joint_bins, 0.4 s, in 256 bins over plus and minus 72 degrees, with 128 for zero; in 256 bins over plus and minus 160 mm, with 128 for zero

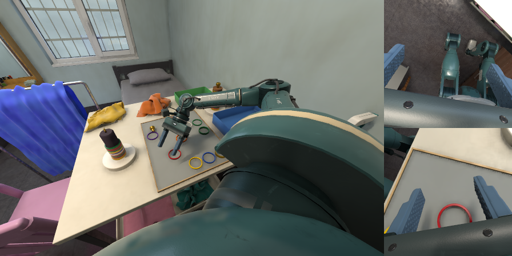R joints 67 77 -83 104 -53 65 -83, 387 -263 80, -6 70 -71, 100 8 0, 67. L joints -18 136 45 112 136 -88 47, 351 225 343, 0 0 -100, 0 -100 0, 110. Torso joints 355. Base. Head -50 41. Camera 84 -65 491, 49 -58 -65, -76 -65 0

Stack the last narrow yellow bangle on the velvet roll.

122 136 127 127 129 148 98 155 128 128 128 128 128 128 128 255 128 128 128 128 128 128
